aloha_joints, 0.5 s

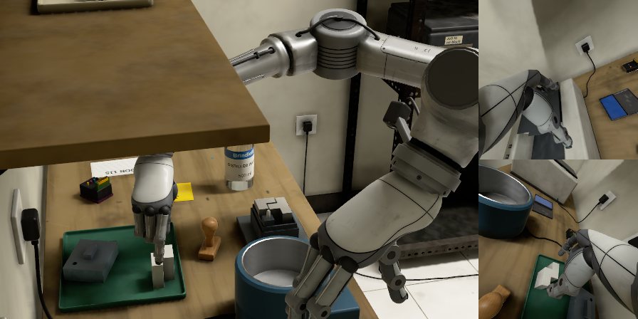R joints 70 80 -77 69 134 -61 -64, 658 -539 85, -1 0 -100, 56 83 0, 47, tips 12 7 134, 16 94 135, 7 47 80, -11 44 71. L joints 102 36 -63 78 -110 90 -118, 673 -27 317, 0 0 -100, -100 0 0, 104, tips 9 10 133, 25 -112 135, 6 -113 135, -11 -113 131. Torso joints 633. Base. Camera 1038 397 773, -44 -77 -47, -87 49 0
[1.774, 0.633, -1.103, 1.367, -1.922, 1.566, -2.061, 1.00, 0.009, 0.010, 0.133, 0.025, -0.112, 0.135, 0.006, -0.113, 0.135, -0.011, -0.113, 0.131, 1.224, 1.405, -1.342, 1.208, 2.338, -1.071, -1.116, 0.45, 0.012, 0.007, 0.134, 0.016, 0.094, 0.135, 0.007, 0.047, 0.080, -0.011, 0.044, 0.071, 0.633, 0.000, 0.000, 0.000]

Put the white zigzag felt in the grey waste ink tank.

[1.774, 0.632, -1.103, 1.364, -1.921, 1.565, -2.063, 1.00, 0.009, 0.010, 0.133, 0.025, -0.112, 0.135, 0.006, -0.113, 0.135, -0.011, -0.113, 0.131, 1.207, 1.397, -1.348, 1.202, 2.344, -1.043, -1.135, 0.45, 0.012, 0.008, 0.134, 0.016, 0.093, 0.135, 0.007, 0.047, 0.079, -0.011, 0.044, 0.071, 0.633, 0.000, 0.000, 0.000]
